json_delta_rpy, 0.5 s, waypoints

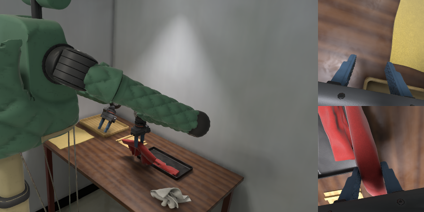R 624 -53 135, 0 0 -100, -100 -1 0, 37. L 637 327 85, -54 -1 -84, -4 100 2, 55. Base. Camera -443 -1088 957, 71 60 -35, 67 -74 9

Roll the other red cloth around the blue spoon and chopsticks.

{"right": {"position": {"x": 22.3, "y": -59.6, "z": -0.7}, "grip": 0.32}}
